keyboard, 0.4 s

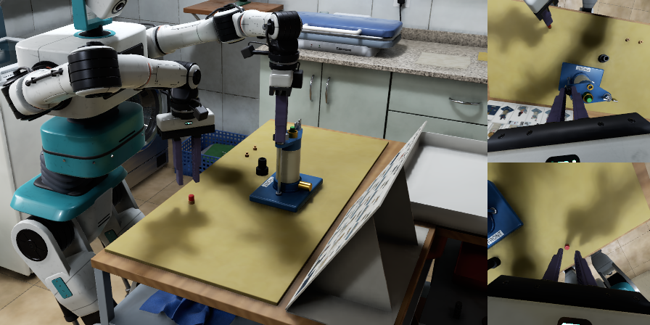R -133 634 1269, 0 100 0, -93 0 -37, 30. L 91 524 1277, 0 100 0, 16 0 99, 15. Base. Camera 713, 0 42 91, 100 -1 0

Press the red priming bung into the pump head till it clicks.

R> x1 L> e26 x15
